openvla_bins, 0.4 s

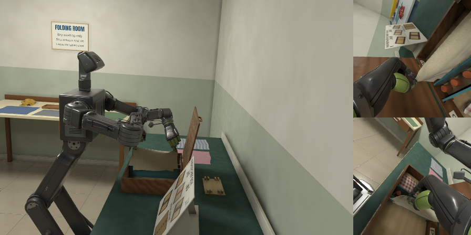R -232 169 1745, -5 97 23, 1 -23 97, 0, tips 15 39 124, 17 52 124, 6 45 63, -10 43 56, -22 41 51. L -8 182 1749, 39 90 21, 1 -23 97, 0, tips 16 -40 123, 16 -55 124, 6 -45 63, -10 -43 56, -22 -42 51. Base. Camera 777, 6 -97 -23

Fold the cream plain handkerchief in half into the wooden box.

127 153 137 128 127 129 0 128 128 128 128 128 128 128 128 128 128 128 128 128 128 128 127 153 137 128 128 126 0 128 128 128 128 128 128 128 128 128 128 128 128 128 128 128 128 128 128
